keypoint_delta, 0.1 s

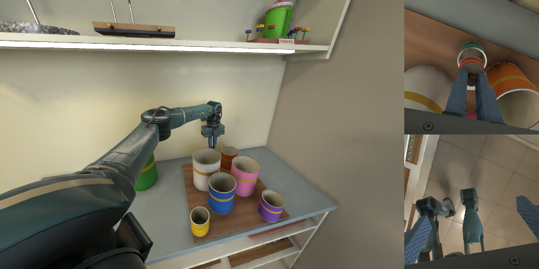R 374 208 23, 0 100 0, 76 0 -65, 110. L 54 383 613, 0 100 0, 93 0 36, 12. Base. Head 41 27. Camera 510, 0 45 89, 100 0 0

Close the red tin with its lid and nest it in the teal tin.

R500500500 L500506501488501494512501503 B500500500 E500500
